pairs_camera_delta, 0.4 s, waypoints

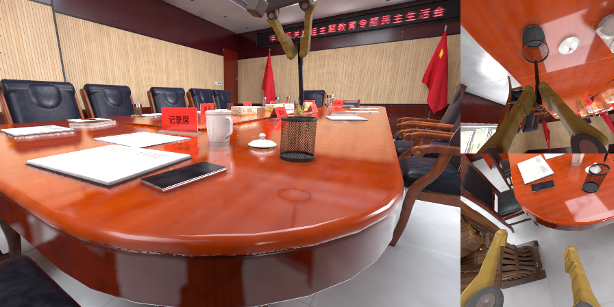R 224 -99 66, -58 57 59, 79 21 57, 100. L 139 -213 470, 37 70 61, -81 -8 59, 8. Camera 140, -1 -97 -23

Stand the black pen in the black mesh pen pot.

R: position x=+0 y=+0 z=+0 rotation rx=+0.0 ry=+0.0 rz=-0.1 | L: position x=+1 y=+61 z=+16 grip=-7
